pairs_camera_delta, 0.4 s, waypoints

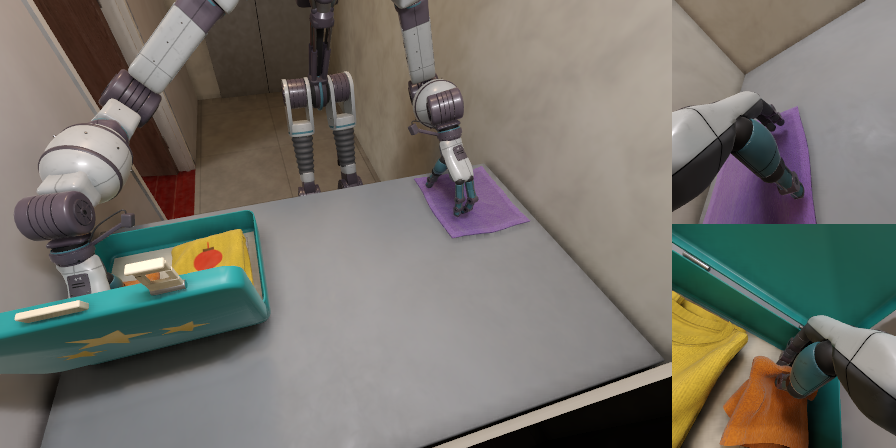R -454 201 667, -4 56 83, 22 81 -54, 10, tips 21 42 153, 31 71 155, 6 73 155. L 324 -83 918, -2 65 76, -49 -67 56, 110, tips 21 7 154, 30 -124 155, 5 -123 155. Base. Camera 690, 2 -65 -76

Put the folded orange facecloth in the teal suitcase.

R: position x=+0 y=-6 z=-7 rotation rx=-10.9 ry=+1.8 rz=-1.6 grip=+42 thumb thumb_x=+0 thumb_y=-19 thumb_z=+0 index index_x=+0 index_y=+22 index_z=-1 middle middle_x=+0 middle_y=+23 middle_z=+0 | L: position x=+0 y=+0 z=+0 grip=-1 thumb thumb_x=+0 thumb_y=-1 thumb_z=+0 middle middle_x=+0 middle_y=+0 middle_z=+0
